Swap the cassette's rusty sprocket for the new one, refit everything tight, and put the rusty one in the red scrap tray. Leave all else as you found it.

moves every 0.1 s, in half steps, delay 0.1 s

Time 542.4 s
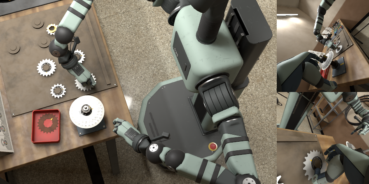C568 R455892420502600501574499433031t513510591i513570591m505537563r492534556e471813483 L492863362464591521563540433042t513499602i513427600m505463562r492466556e587821302

R484498499508526487500 L483494582474524502500t500496493i500503494
R484502499510530484500 L483498580474524502500t500496495i500503496
R484502499512530484500 L483502580474524502500t499497499i500503499
R484504499512530484500 L477510583478520502500t500499498i500501499e396432570
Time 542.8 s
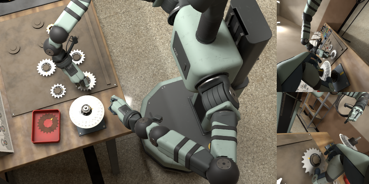C568 R451891420515599507556497417031t513510591i513570591m505537563r492534556e470817481 L487863381466594507547523415031t513491592i513431592m505463562r492466556e560794312

R482504499510530484500 L470518588482518503500t500500499
R482506501510530484500 L462526591484514503500
R482504499510530484500 L458534592486512502500
R486504498508526487500 L458538590486512502500
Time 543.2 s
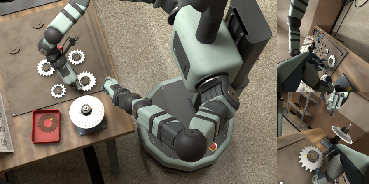C568 R447892420528596509538498407031t513510591i513570591m505537563r492534556e469820479 L480868398466594500537513408031t513491591i513431591m505463562r492466556e543786326

R492506499506520489500 L459540586486512502500
R496512501505512493500 L459542584488512502500
R498514500502506498500 L462542577488512502500
R500508500 L471542559490510502500
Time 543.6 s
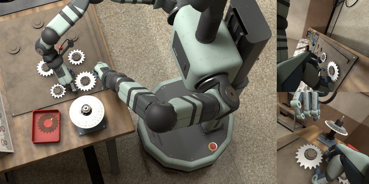C568 R445895420536593509525500403031t513510591i513570591m505537563r492534556e469823477 L470877417465593493529504404031t513491591i513431591m505463562r492466556e523787347

R502502500 L482540539494506501500
L493540519
L499540506e475536508
L500540500e478536502
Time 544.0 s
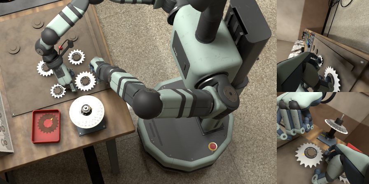C568 R445895420536593509525500403031t513510591i513570591m505537563r492534556e469824477 L466887424465593491525500403031t513491591i513431591m505463562r492466556e514793359

L502538500e482534501
L502522500
hold
hold
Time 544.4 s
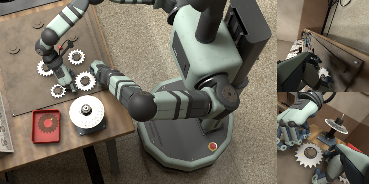C568 R444896420536593509525500403031t513510591i513570591m505537563r492534556e469824477 L465893425464593491525500403031t513491591i513431591m505463562r492466556e511799359

hold
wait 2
R504498497 L502500498
R505498495 L501500496
hold
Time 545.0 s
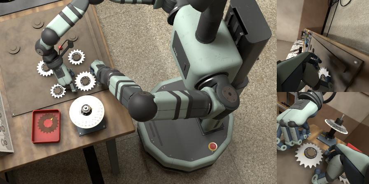C568 R445895420536593509525500403031t513510591i513570591m505537563r492534556e469824477 L465893424464593491525500403031t513491591i513431591m505463562r492466556e511799359

hold
hold
R504506497 L501504494
R504514497 L500510488
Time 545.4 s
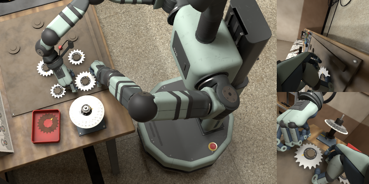C568 R445896419536593509525500403031t513510591i513570591m505537563r492534556e469824477 L465894424464593491525500403031t513491591i513431591m505463562r492466556e510800358

R504514497 L500514490
R502508500 L501516494
R502504500 L504514497
L504508499
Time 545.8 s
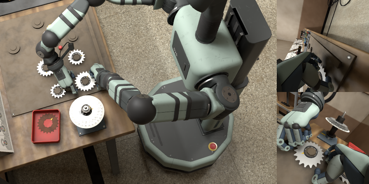C568 R445898419536593509525500403031t513510591i513570591m505537563r492534556e469826476 L465897422464593491525500403031t513491591i513431591m505463562r492466556e510802358

hold
L502500500
hold
hold
R504500501498500511500t499500500 L502498500501500492500
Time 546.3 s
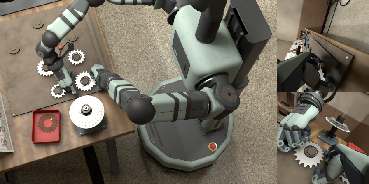C568 R445898419536593509525500403031t513510591i513570591m505537563r492534556e469826476 L465898422464593491525500403031t513491591i513431591m505463562r492466556e509802358

R506498501495500521500 L502496500503500481500
R506498501494500525500 L500496500504500477500
R504498501494500525500e503502542 L500498498504500477500
R504498499494500525500 L500498498505500479500
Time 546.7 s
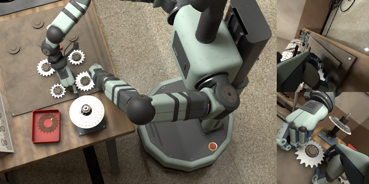C568 R445898419519598506525501403031t512510591i513570591m505537563r492534556e469824486 L465897422479598493525499403031t513491591i513431591m505463562r492466556e509803357

R504498499496500525500 L502498498505500481500
R504496499499500516500 L502498500502500488500
hold
Rt501500500
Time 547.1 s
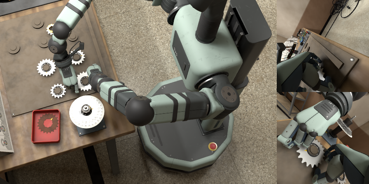C568 R445898419507600504525502403031t512510591i513570591m505537563r492534556e470824491 L465897423489599495525498403031t513491591i513431591m505463562r492466556e509804357

L502498498
hold
R502500500 L504502497
R502502500 L504504499
L502502500
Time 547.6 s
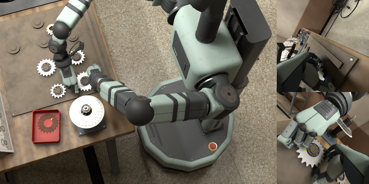C568 R444899419507600504525502403031t513510591i513570591m505537563r492534556e470824491 L465898422489599495525498403031t513491591i513431591m505463562r492466556e508805357

hold
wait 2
R506498499t499500500 L502500498502500500500
Ri500499500 L500500498
R506498501 L498498498i500499501
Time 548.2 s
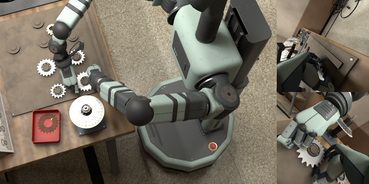C568 R445899419507600504525502403031t513510591i513570591m505537563r492534556e470824491 L465898422489599496525499403031t513491591i513431591m505463562r492466556e508805357

R506498501 L498498498
R506498501 L498500498
R506498499502500502500 L500500498
R506498499
